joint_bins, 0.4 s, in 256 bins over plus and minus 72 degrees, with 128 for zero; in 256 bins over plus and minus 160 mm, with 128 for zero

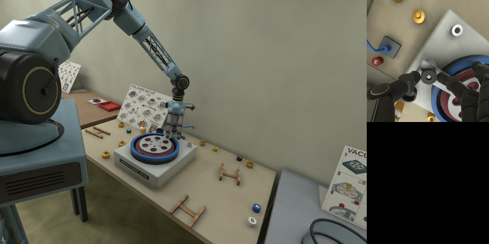R joints -59 59 -41 97 52 45 116, 664 359 156, 1 -1 -100, -54 -84 0, 32, tips 0 -27 176, 30 95 176, 0 28 179, -30 95 176. Torso joints 647. Base. Camera 162 -456 630, 52 75 -41, 85 -51 13

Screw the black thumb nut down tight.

139 122 144 128 109 120 67 69 128 124 128 128 146 118 128 131 128 128 146 117 128 128 128 128
